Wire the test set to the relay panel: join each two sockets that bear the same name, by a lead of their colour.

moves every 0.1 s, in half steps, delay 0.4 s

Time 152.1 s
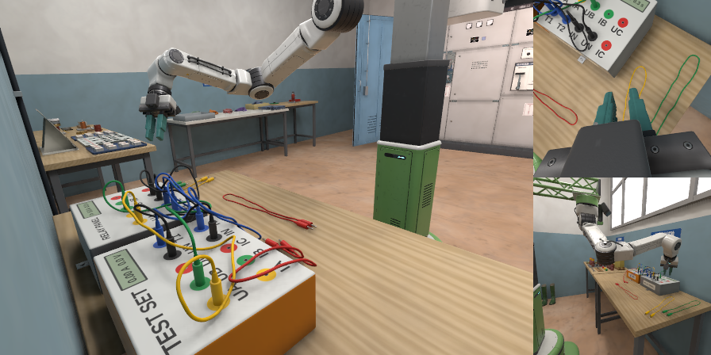C518 R412533460496582443400501509022e492498530

B499475500
B499479500
B500484500
B500490500
hold
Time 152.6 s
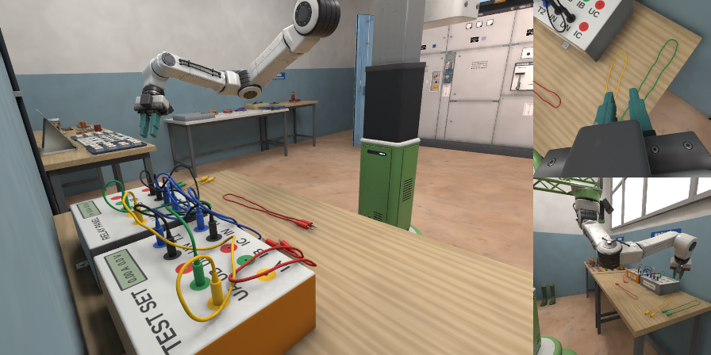C518 R401533477496582443400501509022e481498547

hold
hold
hold
R506484470
R511472438503498499500
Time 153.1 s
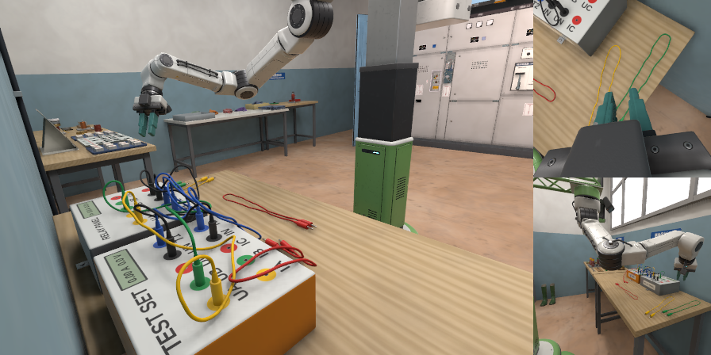C518 R398533482496582443400501509022e477498554

R519470409508494501500
R527476395513492500500e453478460
R535482389520488498500e443468450
R539486391524486498500e435460437
R543490390528484499500e434456424
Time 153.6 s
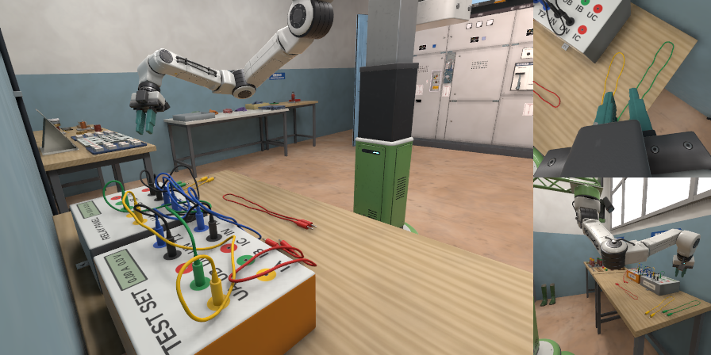C518 R400530473496583444400501508022e475498552

R547490391531482502500
R552494395531480502500
R557496399530480504500
R562498403530482504500e458458392
R568500405530482504500e466458386
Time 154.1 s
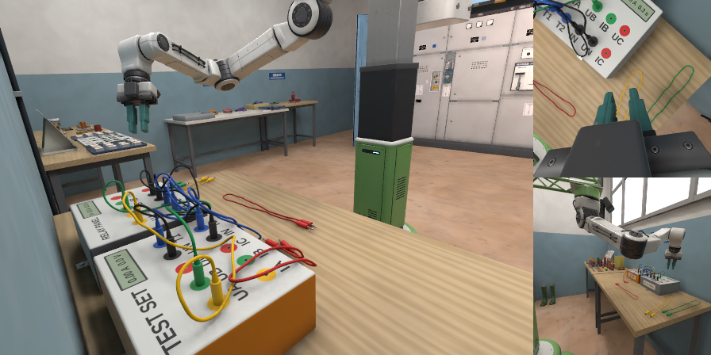C518 R410526444503593463400501496022e459489537

R572504411530480506500e476464381
R575506414531480509500e487470375
R580510418531482509500e498474374
R585512422528482510500e505462372
R587516427528480510500e514456376
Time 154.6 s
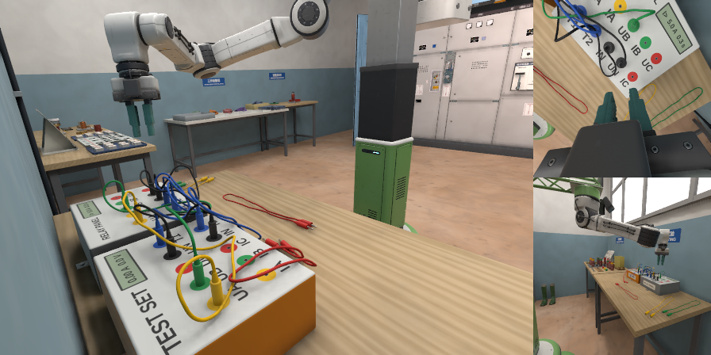C518 R426525418503600491402501479022e447478509

R590520432528480512500e526454373
R593524435528482512500e540460370
R595528442527482514503e553468368
R597532447527482514500e567472371
R598536452526480516500e580484376
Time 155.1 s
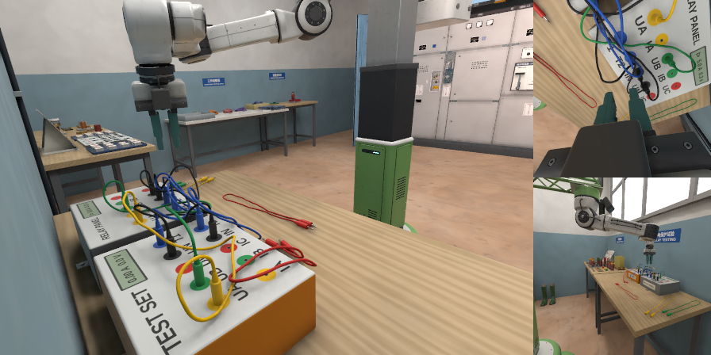C518 R445528399495599516407501464022e447469476

R599540459526480516500e593488380
R599546465526482518500e602510392
R599548467523482519500e610530405
R599554471524482517500e624536412
R595558476522482516500e634536422
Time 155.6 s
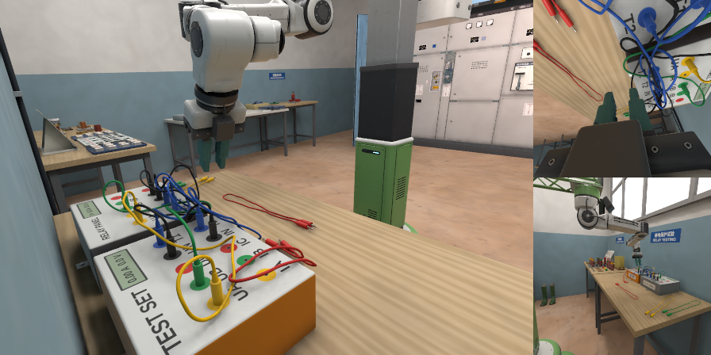C518 R473538382476588540415501447024e462460441

R591564481517484517500
R584572490512488513500
R571574498509492510500
R545570505
R522558510
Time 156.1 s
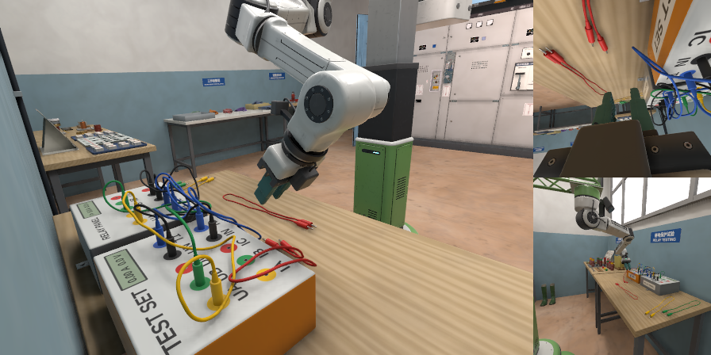C518 R499552375455573552425501434025e493467416

R504534506
R501512503500498500500
hold
hold
hold
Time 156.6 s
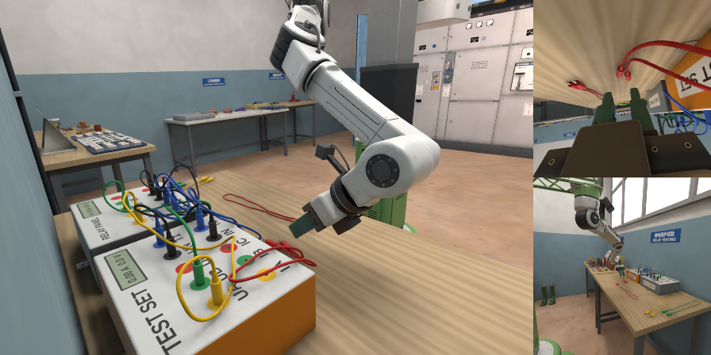C518 R511569375449567554428501431025e516484412

hold
R490510511500506500496
R480522521499512502500e492510506
R474528527501514503500e493516508
R476528525501514503500e492518510
R481530523
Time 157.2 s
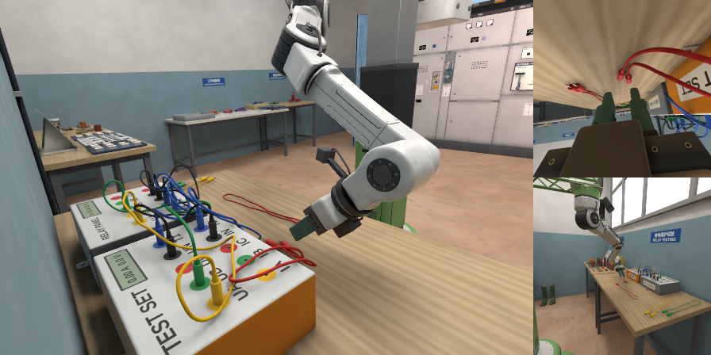C518 R511570375448567553429501430025e517485412

R486530516
R492522510
R497512503
hold
R500502500
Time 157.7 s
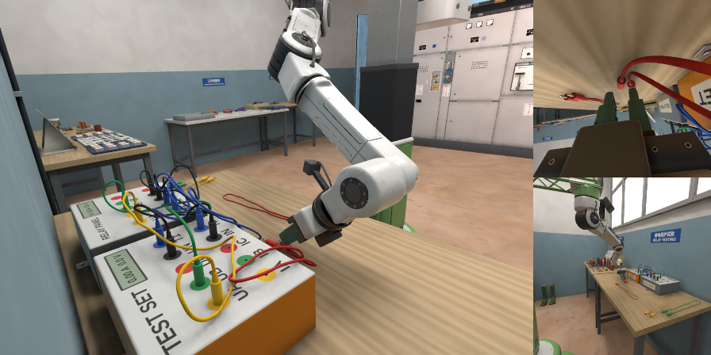C518 R506577381453566559422500438021e514489415

hold
hold
hold
R500500500500500500480
hold
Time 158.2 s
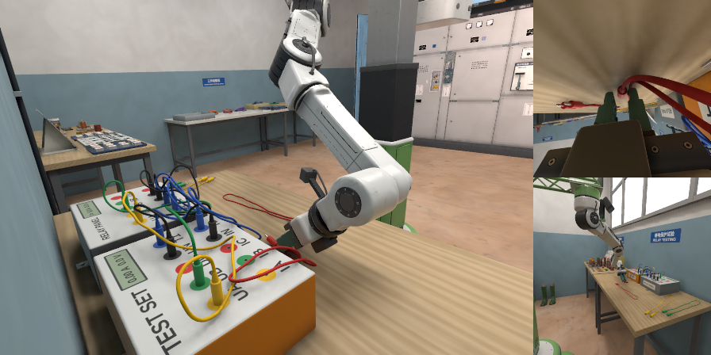C518 R505580382453566559422500438021e515491415

hold
hold
hold
hold
hold
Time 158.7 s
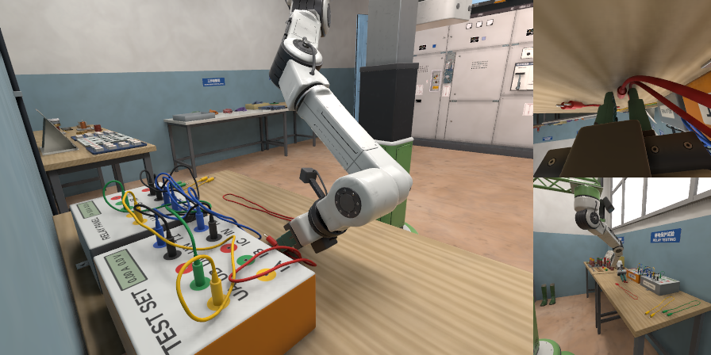C518 R505580382453565559422500438021e515491416

hold
hold
hold
R500470500498502499500
R497440497492504497500
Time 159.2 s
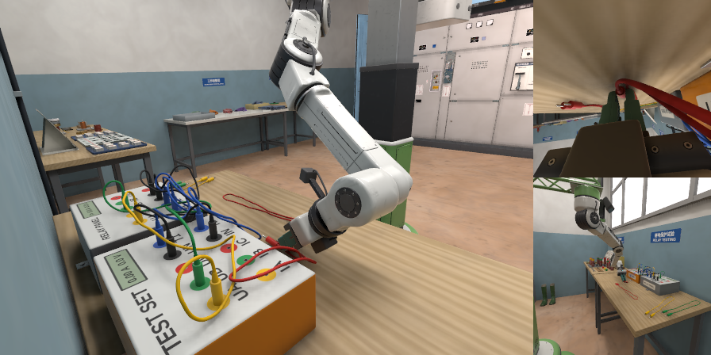C518 R505580382453565559422500438012e515491415

R491420488477512494500e400414501
R491416484462520493500e386404515
R490420481456524493500e390412529
R490428480454526492500e401426539
R487432476452526492500e409434546
R486432474451526489500e416442553
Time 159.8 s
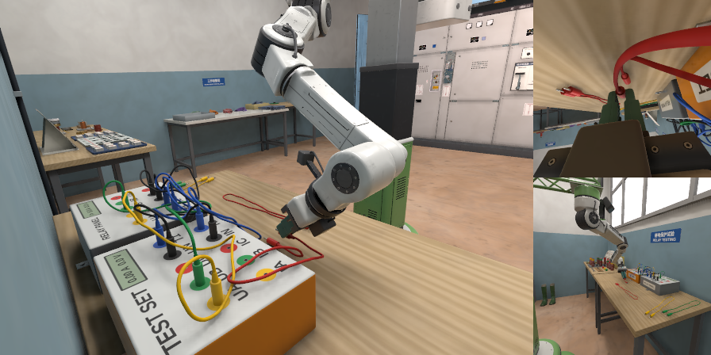C518 R504570381456571555420496441012e503481415

R485434471453524490500e425452556
R483434469452524492500e433460559
R480436467452524492500e439462557
R476434466452524492500
R475436463452524492500
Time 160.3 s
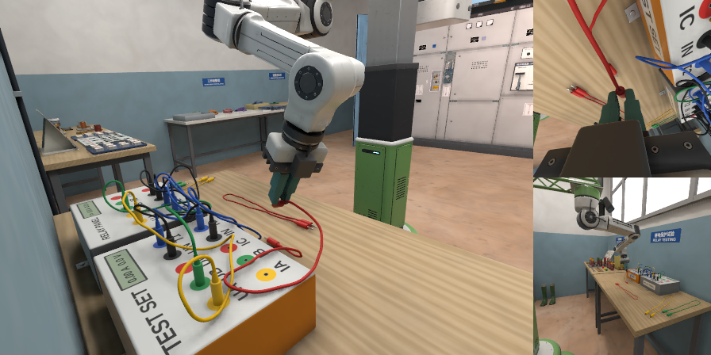C518 R501551375472592528408482466012e477461426

R470436458452524492500
R465442454452524492500
R462450452450524491500
R459472449450526491500e473536546
R457500449452526492500
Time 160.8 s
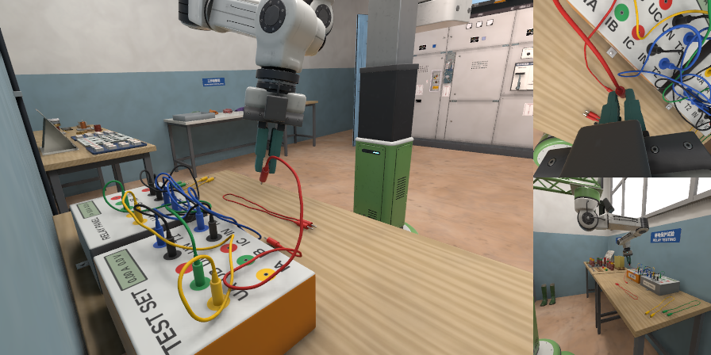C518 R495534366481598490402481496012e461453441

R463540455453524494500
R473576469458520494500
R487596483472512496500e516614527
R494600492e521584512
R499586497e521558501
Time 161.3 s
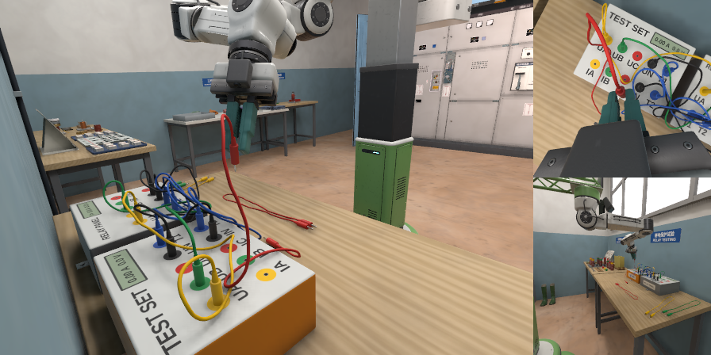C518 R485524353482587453403493525012e454459454

R500566500e516542502
R502534501e508520501
Re504510499
R499502502
R499500502
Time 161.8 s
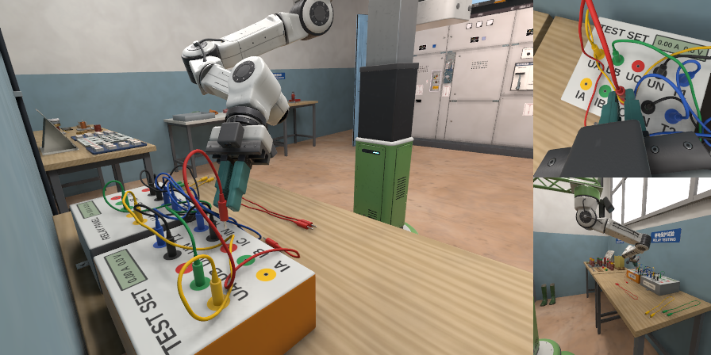C518 R481546348479576438406502535012e457484460

hold
hold
R502504501
R502510501
R502512501
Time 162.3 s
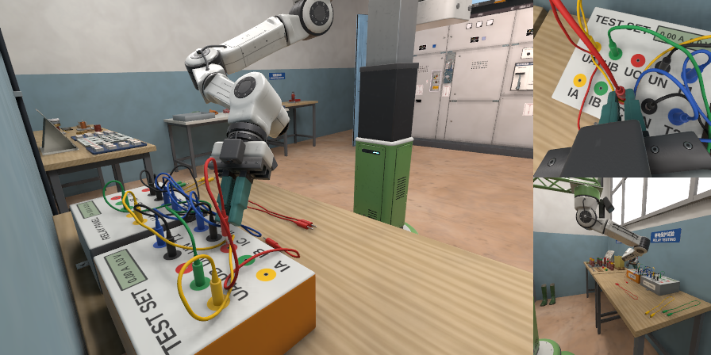C518 R481550348479576438406502534012e458487460

R500510500e503504499
R500510500e503504499
R498510499e503504499
R498508499e503504499
Re501500498
